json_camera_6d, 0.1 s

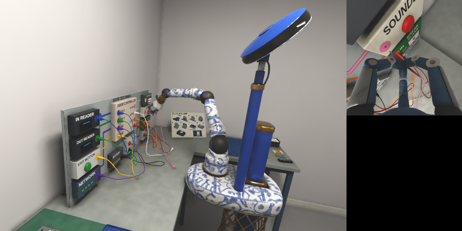R -179 -22 1557, -50 59 63, 83 53 16, 1, tips 0 -8 130, 8 1 134, -8 1 134. Base. Camera 663, 8 -97 -24
{"arm": {"position": [-0.179, -0.022, 1.557], "rotation": [0.241, -0.602, 0.761, 0.830, 0.535, 0.160], "gripper": 0.001, "thumb": [0.000, -0.008, 0.130], "index": [0.008, 0.001, 0.134], "middle": [-0.008, 0.001, 0.134]}, "base": [0.000, 0.000, 0.000]}

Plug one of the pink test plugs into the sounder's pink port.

{"arm": {"position": [-0.179, -0.022, 1.557], "rotation": [0.241, -0.603, 0.761, 0.830, 0.534, 0.161], "gripper": 0.010, "thumb": [0.000, 0.003, 0.121], "index": [-0.016, -0.010, 0.111], "middle": [0.016, -0.009, 0.111]}, "base": [0.000, 0.000, 0.000]}
